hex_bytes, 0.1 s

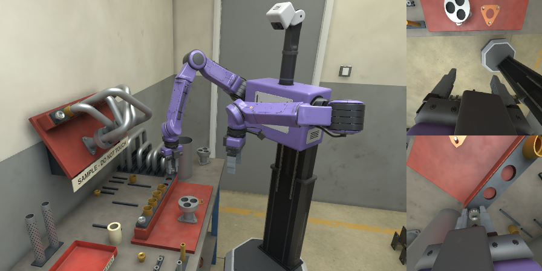R -137 627 1154, -1 100 -1, -78 -1 -63, 27. L 129 472 912, 0 100 0, 38 0 92, 81. Base. Camera 1523, 1 36 93, 100 -2 0

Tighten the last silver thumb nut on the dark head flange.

800800800800800800D8F80080080080080080022A800800800
